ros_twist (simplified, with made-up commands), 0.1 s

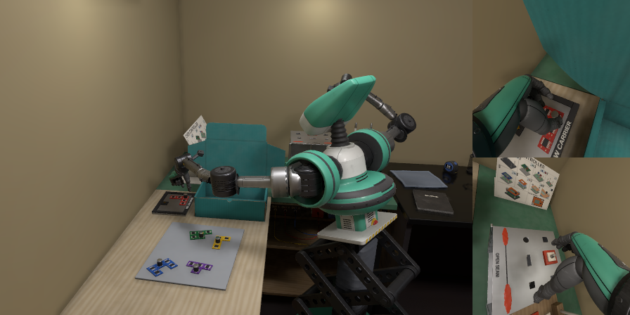R 401 -356 357, 0 0 -100, 100 0 0, 96, tips 15 -12 123, 21 106 124, 4 106 125, -13 107 122, -28 104 102. L 750 221 63, -3 -30 -95, -100 9 0, 25, tips 15 -19 125, 16 -75 126, 7 -43 74, -10 -40 66, -21 -39 60. Base. Camera -586 1263 828, 65 -68 -34, -72 -70 1

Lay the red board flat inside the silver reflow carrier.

right_twist: {linear: {x: 0.000, y: 0.000, z: 0.000}, angular: {x: 0.00, y: 0.00, z: 0.00}}
right_gripper: {position: 0.096}
right_thumb: {thumb_x: 0.000, thumb_y: 0.000, thumb_z: 0.000}
right_index: {index_x: 0.000, index_y: 0.000, index_z: 0.000}
right_middle: {middle_x: 0.000, middle_y: 0.000, middle_z: 0.000}
right_ring: {ring_x: 0.000, ring_y: 0.000, ring_z: 0.000}
right_little: {little_x: 0.000, little_y: 0.000, little_z: 0.000}
left_twist: {linear: {x: -0.013, y: 0.012, z: -0.004}, angular: {x: 0.00, y: 0.00, z: 0.00}}
left_gripper: {position: 0.026}
left_thumb: {thumb_x: 0.000, thumb_y: 0.000, thumb_z: 0.000}
left_index: {index_x: 0.000, index_y: 0.000, index_z: 0.000}
left_middle: {middle_x: 0.000, middle_y: 0.000, middle_z: 0.000}
left_ring: {ring_x: 0.000, ring_y: 0.000, ring_z: 0.000}
left_little: {little_x: 0.000, little_y: 0.000, little_z: 0.000}
cmd_vel: {linear: {x: 0.000, y: 0.000}, angular: {z: 0.00}}
